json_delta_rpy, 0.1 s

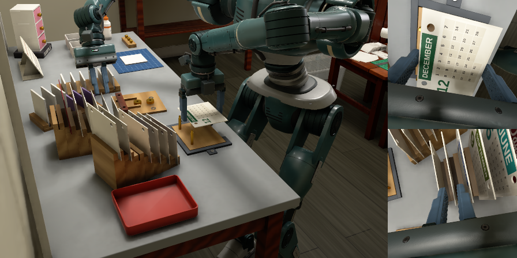R 483 -264 937, 25 51 -82, 89 -45 0, 16. L 298 -54 870, -1 -1 -100, -92 40 0, 99. Base. Camera 1125 682 1464, -63 -59 -51, -68 73 0

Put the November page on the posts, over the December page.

{"right": {"position": {"x": 1.2, "y": 4.2, "z": -5.8}}, "left": {"position": {"x": 4.5, "y": 0.1, "z": -1.5}, "rotation": {"roll": -0.2, "pitch": -0.1, "yaw": 0.0}, "grip": 0.85}}
